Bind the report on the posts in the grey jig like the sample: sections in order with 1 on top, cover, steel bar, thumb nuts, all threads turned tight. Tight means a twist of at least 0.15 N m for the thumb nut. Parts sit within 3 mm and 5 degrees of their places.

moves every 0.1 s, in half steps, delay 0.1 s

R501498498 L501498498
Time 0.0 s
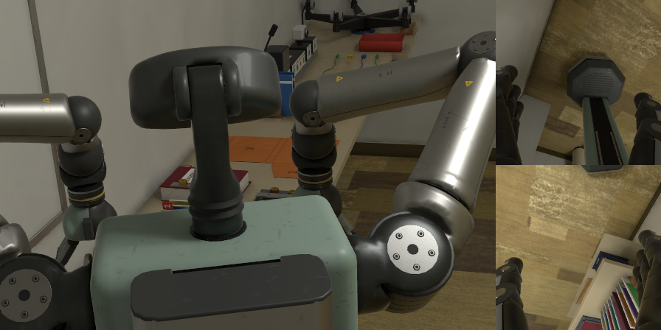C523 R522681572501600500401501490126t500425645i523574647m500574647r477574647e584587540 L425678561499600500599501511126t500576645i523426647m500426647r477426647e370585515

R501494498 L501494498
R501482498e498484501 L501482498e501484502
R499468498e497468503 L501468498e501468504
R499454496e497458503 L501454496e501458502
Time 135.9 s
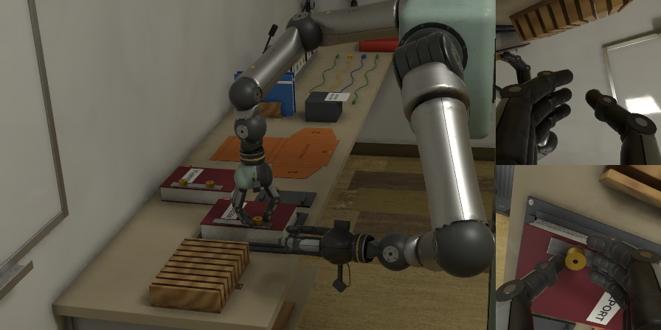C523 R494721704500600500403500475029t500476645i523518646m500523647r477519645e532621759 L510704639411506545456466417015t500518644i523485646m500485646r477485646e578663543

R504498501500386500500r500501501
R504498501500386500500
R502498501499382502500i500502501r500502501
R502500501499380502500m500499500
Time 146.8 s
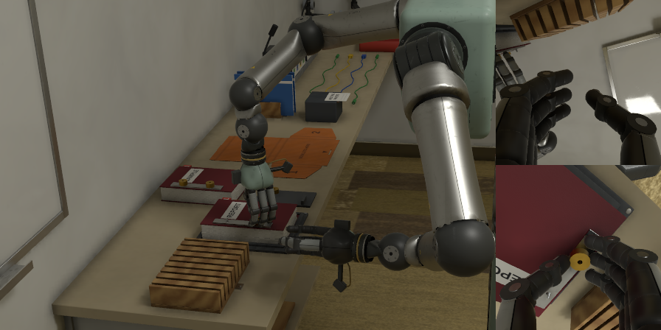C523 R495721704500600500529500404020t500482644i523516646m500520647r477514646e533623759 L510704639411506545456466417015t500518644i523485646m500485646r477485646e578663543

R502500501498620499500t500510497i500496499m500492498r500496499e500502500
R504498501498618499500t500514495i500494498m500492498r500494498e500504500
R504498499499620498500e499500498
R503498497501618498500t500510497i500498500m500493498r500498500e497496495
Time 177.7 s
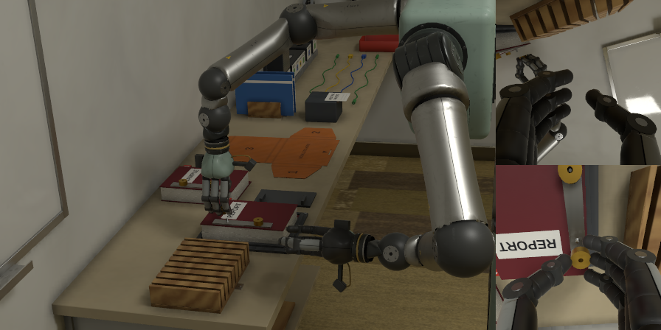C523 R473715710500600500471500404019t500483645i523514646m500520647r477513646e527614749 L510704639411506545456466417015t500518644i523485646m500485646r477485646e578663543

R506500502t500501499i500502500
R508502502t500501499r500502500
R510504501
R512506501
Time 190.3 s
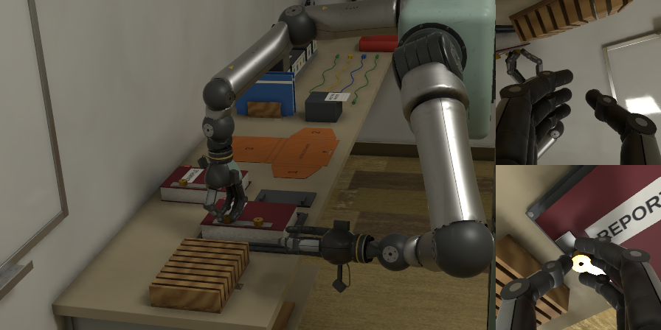C523 R475721709500600500576500565017t500485643i523505642m500520647r477506642e527615748 L510704639411506545456466417015t500518644i523485646m500485646r477485646e578663543

R506498500498618499500t500508497i500504502m500489497r500504502
R504498499499618498500t500506498i500504502m500490498r500504502
R504498499499620498500t500503499i500504502m500492498r500504502
R503498497500620500500t500501499i500504501m500493498r500504501
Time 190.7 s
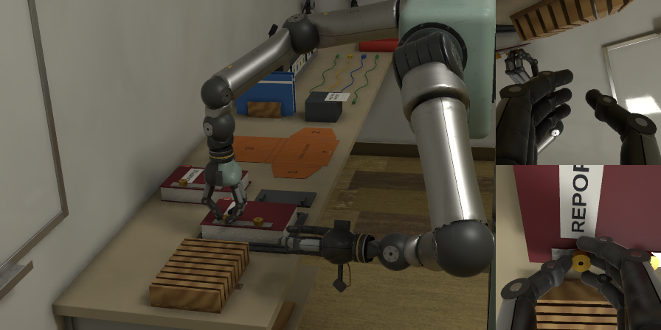C523 R475721710500600500596500473018t500484644i523508644m500520647r477509644e529621750 L510704639411506545456466417015t500518644i523485646m500485646r477485646e578663543

R503498497500618500500t500501500i500504501r500504501
R501498498500620500500t500499500m500494498r500504501
R502500501501618498500t500502499m500493498r500502500e501504496
R501500502500616500500t500505499i500499500m500493498r500499500
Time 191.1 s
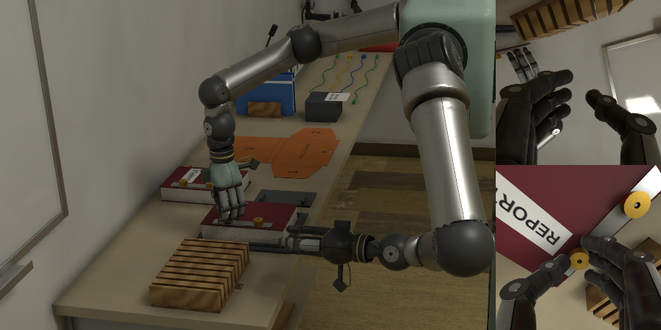C523 R475721709500600500539500408019t500482644i523512645m500519647r477514645e530628751 L510704639411506545456466417015t500518644i523485646m500485646r477485646e578663543

R501498502500612500500t500507498m500493498e500498500
R501498502498614499500t500509497i500497499m500492498r500497499
R502498501498614499500t500507498e497500497
R502498501501614498500i500499500r500499500e497494495
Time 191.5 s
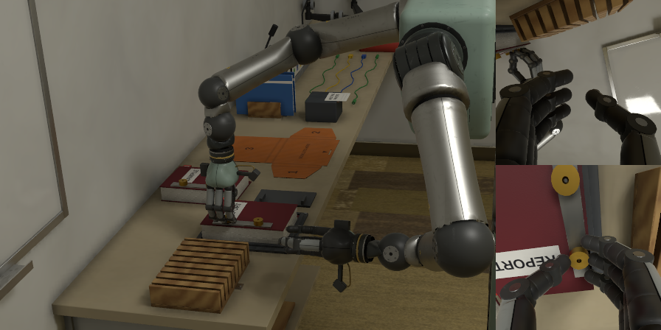C523 R475721710500600500455500410018t500482644i523512645m500518647r477513645e531628751 L510704639411506545456466417015t500518644i523485646m500485646r477485646e578663543

R500498500501614498500t500505499i500501501m500494499r500501501e499496496
R500498500500614500500t500504499e501502498
R501498502500614500500t500503499i500501500m500496499e502504501
R501500502500616500500t500502499i500499499m500499499r500499499
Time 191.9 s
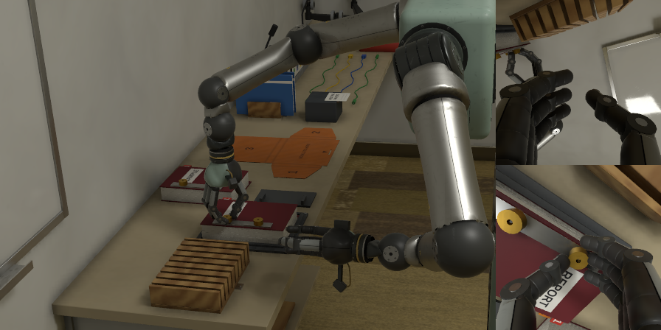C523 R475721709500600500403500474018t500481645i523511646m500517647r477513646e530628751 L510704639411506545456466417015t500518644i523485646m500485646r477485646e578663543

R501500502498608499500t500501499m500501499r500499499
R501500502498566499500t500500499i500501500m500502500r500500499
R501498502500522500500r500502500
Rt500500499i500502500m500502500
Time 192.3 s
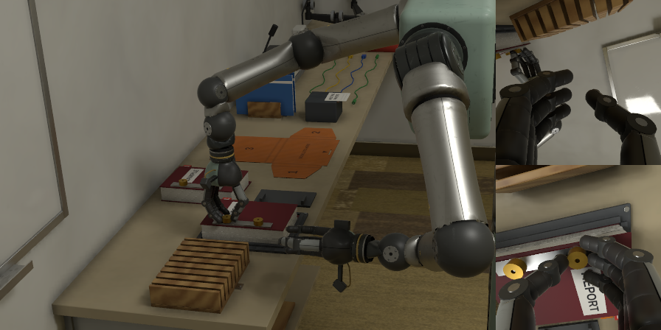C523 R475721710500600499410500543021t500480645i523511645m500518646r477512645e531631751 L510704639411506545456466417015t500518644i523485646m500485646r477485646e578663543

Rt500498500i500504500m500504500r500504500
Rt500498500m500503500r500504500
R502498499500488500500t500498500e493484496
R502500499500448500500t500498500e492468498
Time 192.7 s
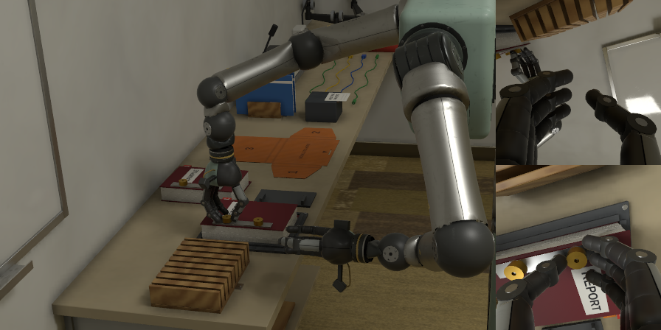C523 R475721710500600500411500545026t500478645i523514645m500521647r477515645e531631751 L510704639411506545456466417015t500518644i523485646m500485646r477485646e578663543

R502498501499406502500t500499500i500503501r500502501
R501498502499386502500i500505501r500503501
R503498503501384502500i500505501r500504501
R502498501501384502500i500504501r500503501
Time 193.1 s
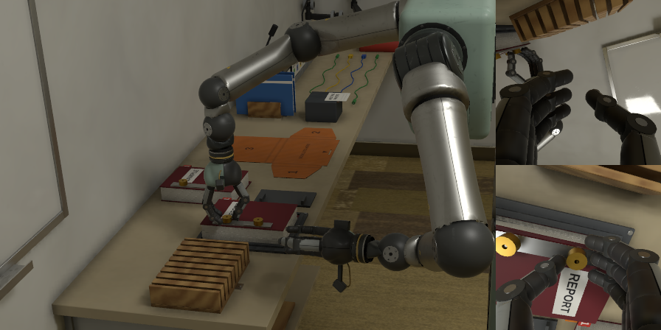C523 R475721710500600500401500487028t500477645i523517646m500522647r477518645e530625751 L510704639411506545456466417015t500518644i523485646m500485646r477485646e578663543

R502498499500382500500
R502498501500380500500
R502498501499380502500i500501500e492468491
R504498501499382502500r500501500
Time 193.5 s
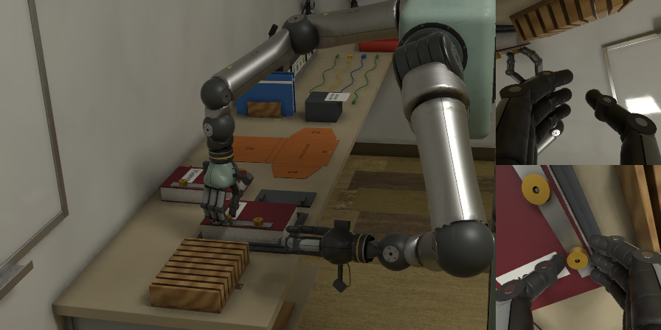C523 R475721709500600500447500415028t500477645i523521647m500522647r477521646e528620750 L510704639411506545456466417015t500518644i523485646m500485646r477485646e578663543

R504498501499382502500
R502498501499380502500
R502498501499380502500e492464483
R502498501501382502500
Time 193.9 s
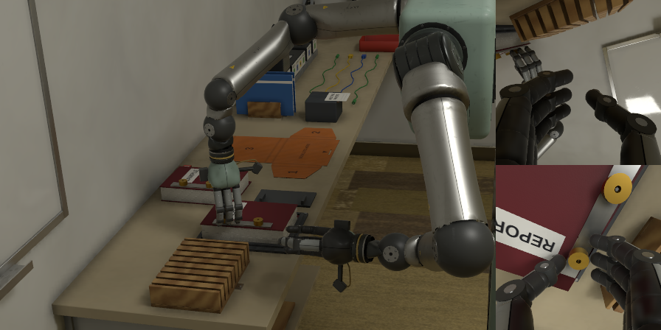C523 R475721709500600500533500406028t500476645i523521647m500522647r477522646e527613748 L510704639411506545456466417015t500518644i523485646m500485646r477485646e578663543

R501498502501380502500
R502498501499380502500
R502498501499382502500
R504498501499386502500e495464474
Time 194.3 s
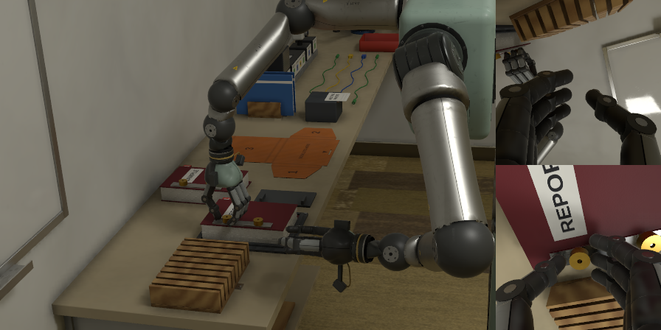C523 R475721710500600500594500467028t500476645i523521647m500522647r477522646e526606744 L510704639411506545456466417015t500518644i523485646m500485646r477485646e578663543

R504498501500386500500e496474478
R502498501501386502500e498490487
R502500501499386502500e499502496
R501496502499386502500e501504504
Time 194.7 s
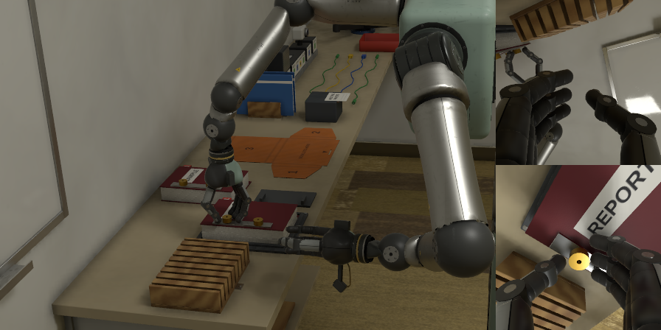C523 R475721709500600500587500549028t500476645i523521647m500522647r477522646e525600740 L510704639411506545456466417015t500518644i523485646m500485646r477485646e578663543

R503498503499388502500e501506504
R502498501499388502500e499502496
R502498501501388502500m500499500e499502496
R502498501501384502500t500503500i500496500m500496500r500497500e498496491
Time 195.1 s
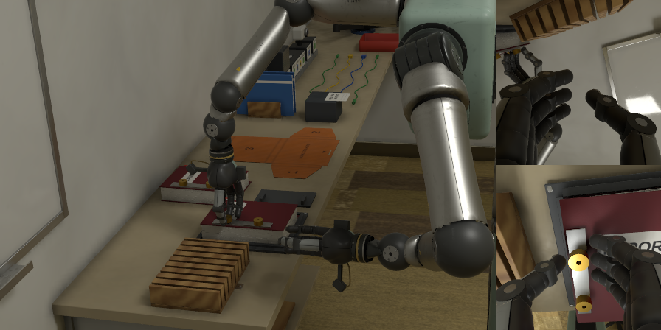C523 R475721710500600500521500598028t500476645i523521647m500522647r477522646e525601741 L510704639411506545456466417015t500518644i523485646m500485646r477485646e578663543

R504498501500384500500t500505500i500495500m500495500r500495500
R502498501500442500500e499506502
R504500501500540500500t500501500i500499500m500499500r500499500
R503500503498602499500t500508497i500496499m500495498r500496499
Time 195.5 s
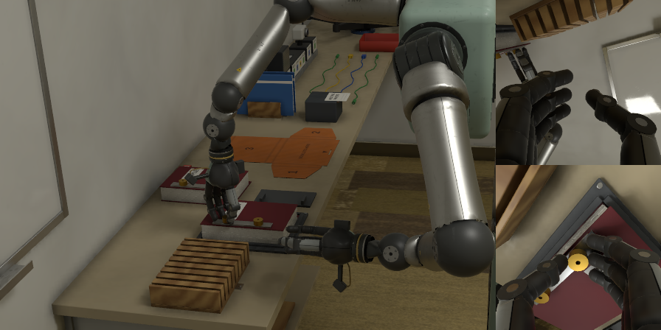C523 R475721710500600500452500588022t500479645i523518647m500518647r477519646e525600739 L510704639411506545456466417015t500518644i523485646m500485646r477485646e578663543

R501498502500616500500t500516493i500492497m500490496r500493497
R501498502501620498500t500520491i500490496m500488495r500490496
R503498503501620498500t500518492m500488496r500493497
R503496503500618500500t500516494i500496499m500486496r500496499
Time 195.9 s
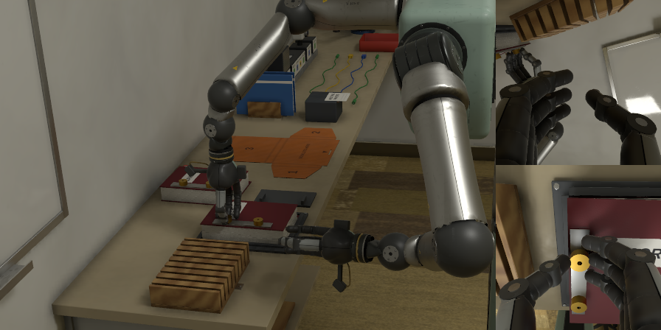C523 R475721709500600500531500595018t500483644i523511644m500519647r477512644e526608745 L510704639411506545456466417015t500518644i523485646m500485646r477485646e578663543

R505496504500618500500t500513495i500499500
R505498504499620498500t500511496i500501501m500486496r500501501
R506498502499618498500t500509497i500502501m500489497r500502501
R506498500500618500500t500507497i500503501m500491497r500503501
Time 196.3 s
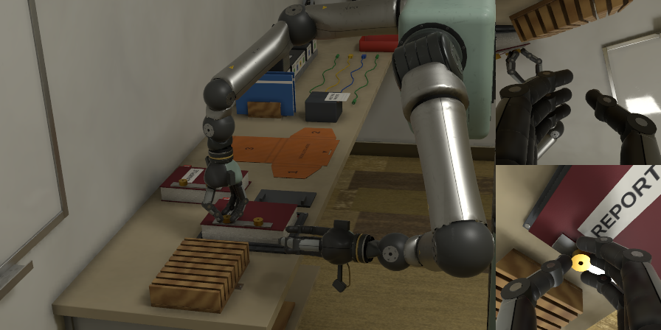C523 R475721710500600500589500546018t500484644i523507643m500520647r477508643e527615749 L510704639411506545456466417015t500518644i523485646m500485646r477485646e578663543

R504498499500620500500t500505498i500504502m500492498r500504502
R504498499498620499500t500503499i500504502m500493498r500504502
R502498499499618498500t500502499i500504501r500504501
R502498499501618498500
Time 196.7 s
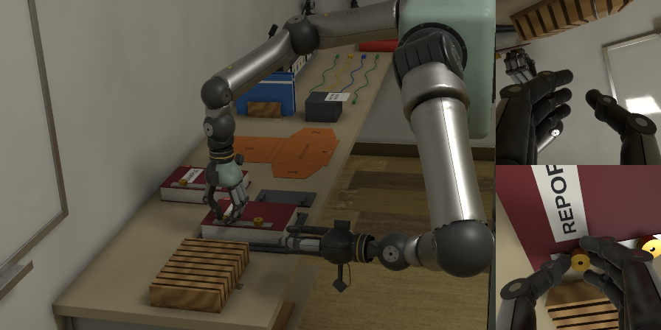C523 R475721710500600500586500449019t500483644i523511645m500519647r477512645e529622751 L510704639411506545456466417015t500518644i523485646m500485646r477485646e578663543

R501498498500620500500i500502500m500494498r500502500
R500498500500620500500t500504499i500500501m500492498r500500501e502516499
R500498500500616500500t500508497i500498499m500491497r500498499e501502498
R498498499500614500500t500510496i500496499m500490497r500496499e499500496
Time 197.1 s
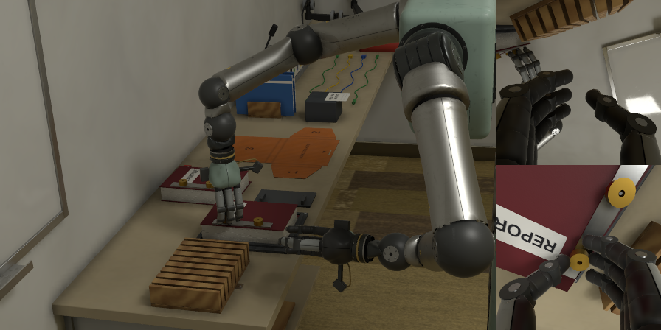C523 R476721710500600500515500401020t500482644i523514645m500519647r477515645e530628751 L510704639411506545456466417015t500518644i523485646m500485646r477485646e578663543

R498498501500614500500e497498495
R498496501500614500500t500509497i500498500r500498500e501502498
R498496501500612500500t500508498e499496498
R498498501500614500500t500507498i500501500r500501500
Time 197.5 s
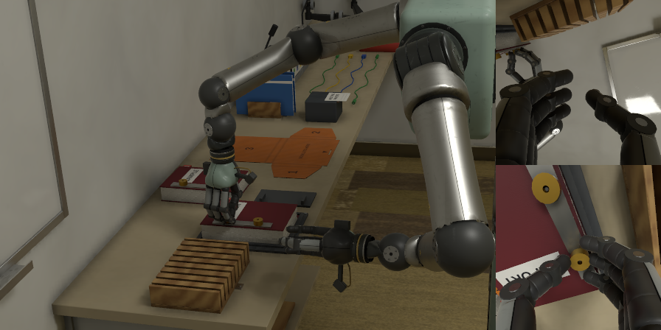C523 R476721709500600500436500423019t500482644i523510645m500519647r477511645e530628751 L510704639411506545456466417015t500518644i523485646m500485646r477485646e578663543

R498498501500614500500t500506498m500492497e499496498
R499498504500616500500t500504498i500501500m500495498r500501500
R499498504500616500500t500501500i500500501m500499500r500500501
R501498504500604500500t500501500i500499500m500501500r500499500e502516499
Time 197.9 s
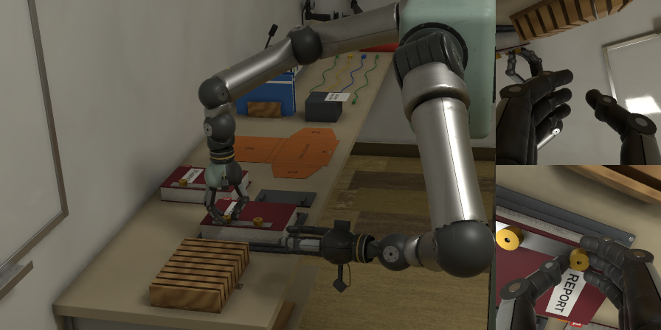C523 R476721709500600500400500497019t500481645i523511645m500518647r477512645e531628751 L510704639411506545456466417015t500518644i523485646m500485646r477485646e578663543

R501498504500560500500t500500499i500501500r500501500
Rt500500499m500502500
Rt500500499i500502500r500502500
Rt500498500i500504500m500504500r500504500
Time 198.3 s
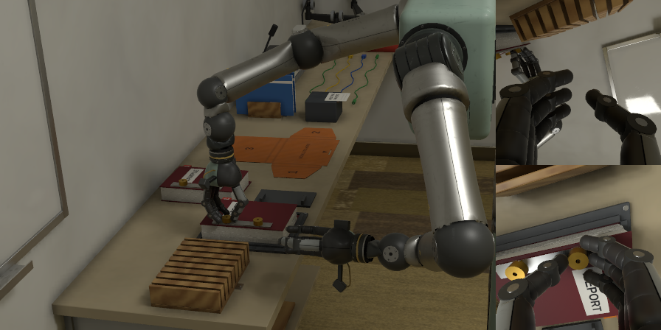C523 R475721709500600500411500545023t500479645i523511645m500520647r477512645e531631751 L510704639411506545456466417015t500518644i523485646m500485646r477485646e578663543

Rt500498500m500502500
R502498501500486500500t500498500m500502500
R502498501500442500500e495480496
R502498501499400502500
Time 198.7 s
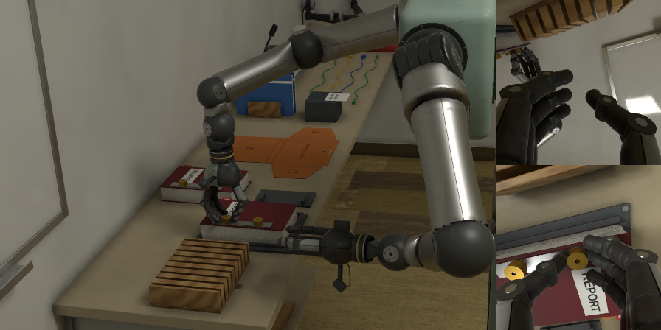C523 R475721710500600500409500541027t500477645i523515645m500522647r477516645e531630751 L510704639411506545456466417015t500518644i523485646m500485646r477485646e578663543

R502498501499382502500t500501500i500501500r500501500
R502498501499382502500t500501500i500505501r500503501e491472495
R502498501499380502500m500499500r500504501
R502496501499380502500t500499500i500505501r500504501
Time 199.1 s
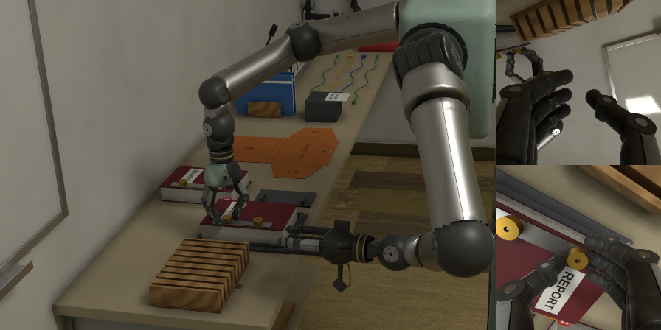C523 R475721710500600500407500463028t500477645i523516645m500522647r477517645e530625751 L510704639411506545456466417015t500518644i523485646m500485646r477485646e578663543

R502498501499382502500t500499500i500503501r500503501
R502498501499382502500e492468491
R502498501501382502500
R502498501501382502500
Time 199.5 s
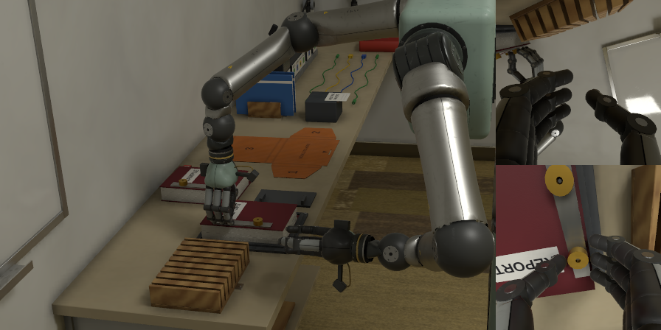C523 R475721709500600500471500404027t500477645i523521646m500522647r477521646e528618750 L510704639411506545456466417015t500518644i523485646m500485646r477485646e578663543

R504498501500382500500
R504498501500380500500e491466481
R502498501499382502500
R502498501499382502500
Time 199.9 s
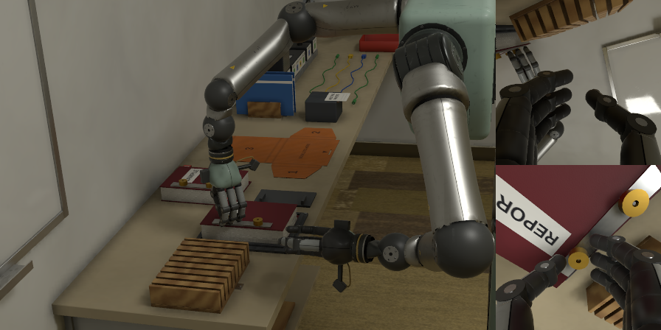C523 R475721710501600500556500417027t500477645i523521646m500521647r477521646e527611747 L510704639411506545456466417015t500518644i523485646m500485646r477485646e578663543

R502498501499382502500
R502498501499382502500
R502498501499382502500e495466474
R504498501499386502500
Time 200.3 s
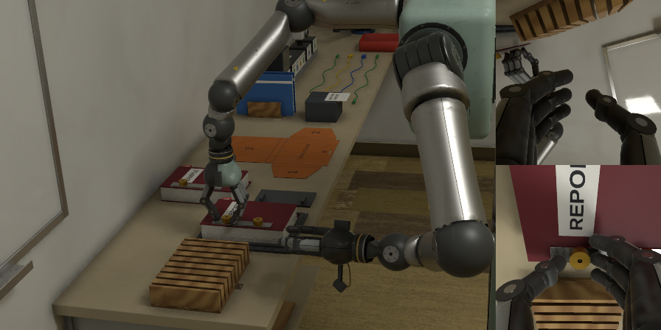C523 R475721709500600500600500492027t500477645i523521646m500521647r477521646e526604743 L510704639411506545456466417015t500518644i523485646m500485646r477485646e578663543

R502496501499388502500e498488491
R504498501499390502500e500506500
R503500503501388502500e500506500
R501500502499386502500e499502502
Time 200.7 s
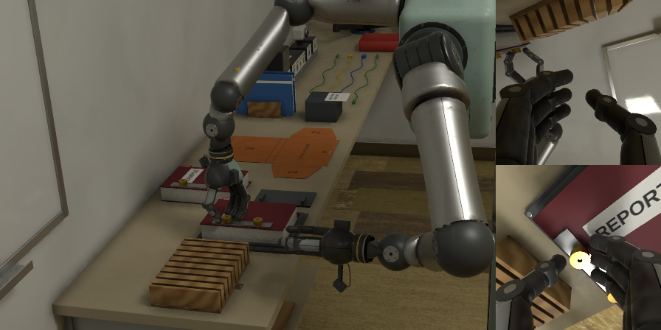C523 R475721709500600500572500569027t500477645i523521646m500521647r477521646e525600741 L510704639411506545456466417015t500518644i523485646m500485646r477485646e578663543

R502496501499386502500e499500496
R502498501499388502500i500499500m500498500r500499500e499500496
R504500501499386502500t500504500i500496500m500495500r500496500e500504500
R502498501499388502500i500495500r500495500
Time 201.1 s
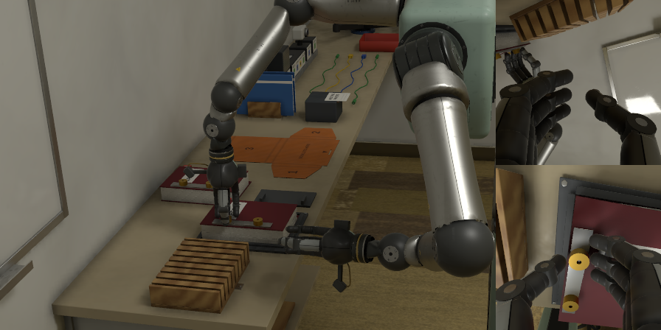C523 R475721709500600500496500600027t500477645i523521646m500521647r477521646e525600740 L510704639411506545456466417015t500518644i523485646m500485646r477485646e578663543

R502498501500456500500t500504500i500496500e500512508
R501496498500548500500t500501500i500500499m500498499r500500499e503546532
R503500503501604498500t500505498i500499499m500496498r500499499
R503500503501618498500t500505498i500499499m500495498r500499499
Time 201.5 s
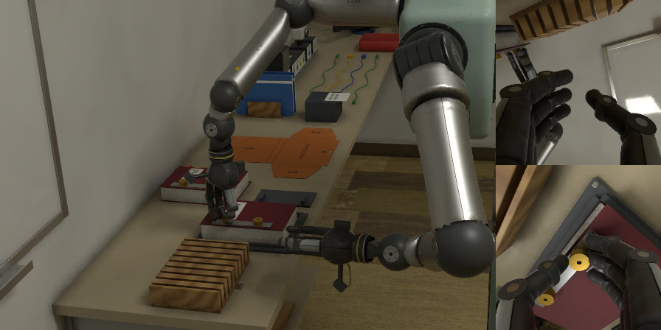C523 R475721709500600500468500595022t500480645i523517646m500519647r477517646e526604743 L510704639411506545456466417015t500518644i523485646m500485646r477485646e578663543

R504498501500618500500t500507497i500496499m500493498r500496499
R503498503500620500500t500507498
R501498502501618498500t500507498i500496500
R502498501501616498500t500508498m500493498r500497500
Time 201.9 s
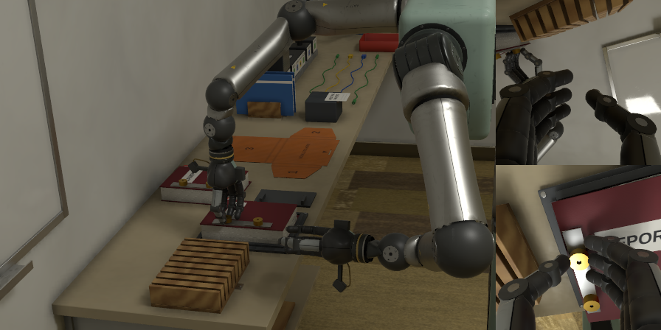C523 R475721710500600500553500585019t500482644i523514645m500518647r477514645e527612748 L510704639411506545456466417015t500518644i523485646m500485646r477485646e578663543

R504498501500616500500i500498500m500492498e503524505
R504498501500618500500t500509497i500498499m500490497r500497499
R504498501498618499500t500510496i500497499m500489497r500497499
R504498501498620499500t500511496i500497499m500488497r500497499
